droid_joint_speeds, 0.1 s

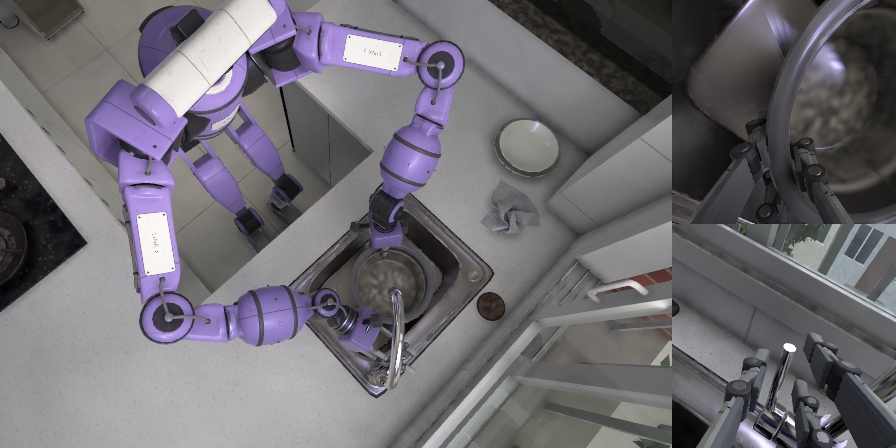R joints 97 58 -90 94 -5 -42 -86, 807 -78 936, 91 24 -34, 32 -93 18, 32. L joints 115 61 -115 110 -110 42 -41, 570 111 800, 22 -12 -97, 80 -55 25, 10. Torso joints 425. Camera 681 -185 1984, -22 20 -95, 69 72 0

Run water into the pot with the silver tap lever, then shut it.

[0.00, 0.01, 0.00, 0.01, 0.00, 0.00, 0.00, 1.00, 0.00, 0.00, 0.00, 0.01, -0.01, 0.01, 0.01, 1.00, 0.000]
